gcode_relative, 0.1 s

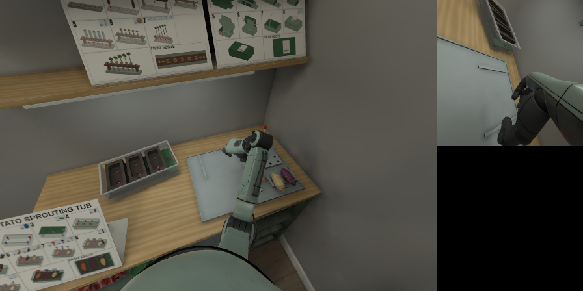R 635 -267 122, 20 -25 -95, 72 69 -3, 30, tips 22 23 130, 22 90 131, 8 52 90, -13 48 80. Base. Camera 108 -22 798, 68 -19 -71, -27 -96 0

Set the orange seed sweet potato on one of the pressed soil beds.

G91 G1 X-5.0 Y-11.0 Z-0.8 A-0.6 B-0.7 C4.0 S29.7
